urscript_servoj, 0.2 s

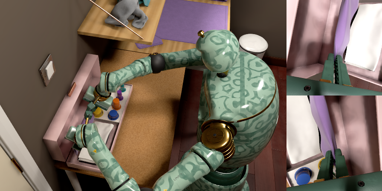R joints 96 -14 -62 59 79 -113 6, 646 116 152, 46 9 -88, 89 1 46, 7. L joints 82 51 -50 96 105 -95 -29, 645 268 149, 45 -32 -84, -88 0 -47, 5. Torso joints 191. Base. Camera 275 775 1113, 13 -63 -76, -98 -22 2
servoj([1.6723, -0.2379, -1.0845, 1.0256, 1.3858, -1.9687, 0.1087]) # right
rq_move(238) # right
servoj([1.4341, 0.8958, -0.8663, 1.6706, 1.8246, -1.6522, -0.5130]) # left
rq_move(244) # left
set_torso([0.191])
set_base([0.000, 0.000, 0.0000])

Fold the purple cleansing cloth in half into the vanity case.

servoj([1.6704, -0.2333, -1.0842, 1.0313, 1.3872, -1.9711, 0.1100]) # right
servoj([1.4368, 0.8960, -0.8670, 1.6736, 1.8262, -1.6546, -0.5088]) # left
rq_move(241) # left
